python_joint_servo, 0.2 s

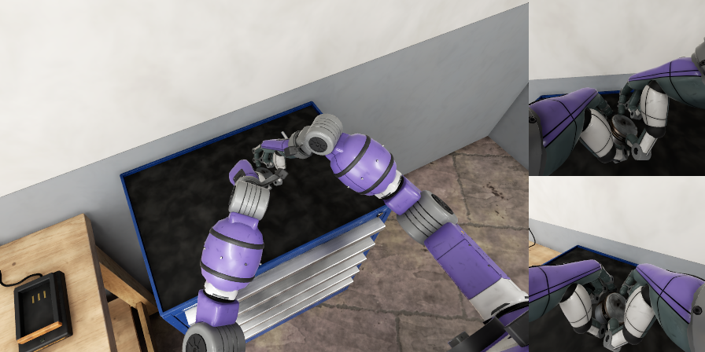R joints 103 10 -45 61 -121 76 -142, 676 23 108, -14 45 -88, 98 16 -8, 29, tips 16 17 108, 16 77 108, 6 44 71, -10 41 62. L joints 94 21 -46 86 40 -77 68, 674 34 100, 15 -48 -86, -97 -24 -4, 28, tips 15 -17 124, 15 -75 125, 6 -45 63, -10 -43 55. Torso joints 418. Camera 209 214 840, 52 -22 -82, -44 -90 -4
right.servo_j([1.798, 0.178, -0.779, 1.060, -2.120, 1.334, -2.485])
right.gripper.move(0.029)
right.move_thumb(0.016, 0.017, 0.108)
right.move_index(0.016, 0.077, 0.108)
right.move_middle(0.006, 0.044, 0.071)
right.move_ring(-0.010, 0.041, 0.062)
left.servo_j([1.639, 0.373, -0.796, 1.498, 0.697, -1.349, 1.179])
left.gripper.move(0.028)
left.move_thumb(0.015, -0.017, 0.124)
left.move_index(0.015, -0.075, 0.125)
left.move_middle(0.006, -0.045, 0.063)
left.move_ring(-0.010, -0.043, 0.055)
torso.move(0.418)

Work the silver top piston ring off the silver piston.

right.servo_j([1.805, 0.178, -0.776, 1.052, -2.116, 1.337, -2.491])
right.gripper.move(0.013)
right.move_thumb(0.016, 0.022, 0.106)
right.move_index(0.017, 0.073, 0.106)
left.servo_j([1.636, 0.375, -0.797, 1.499, 0.696, -1.348, 1.179])
left.gripper.move(0.013)
left.move_thumb(0.014, -0.038, 0.120)
left.move_index(0.017, -0.054, 0.120)
left.move_ring(-0.010, -0.044, 0.055)
